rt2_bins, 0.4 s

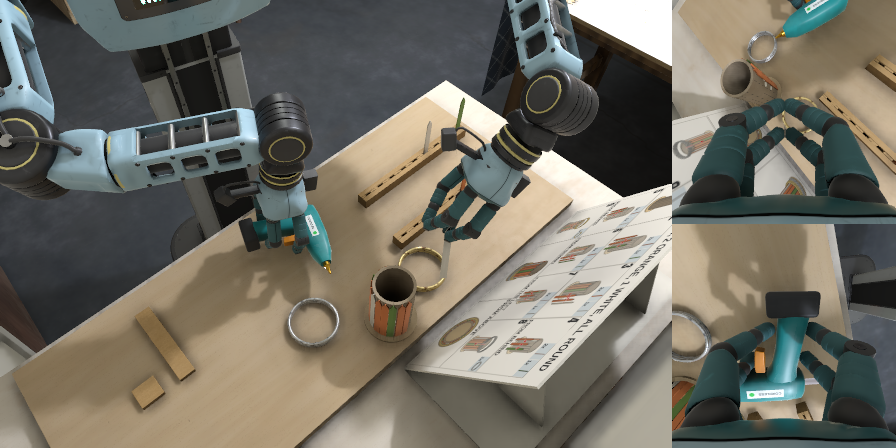R 414 1 76, -6 -13 -99, -99 10 5, 30, tips 19 -17 131, 19 29 131, -19 26 131, -19 -38 131. L 558 198 145, -3 -60 -80, -85 44 -30, 0, tips 19 7 131, 19 -6 131, -19 -6 131, -19 9 131. Base. Camera 893 -107 777, -52 23 -82, 43 90 -3

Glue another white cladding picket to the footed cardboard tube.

0 128 128 128 128 128 128 222 128 128 128 128 128 128 128 128 128 128 128 128 127 109 124 126 129 128 255 128 128 128 128 128 128 128 128 128 128 128 128 128 128 128
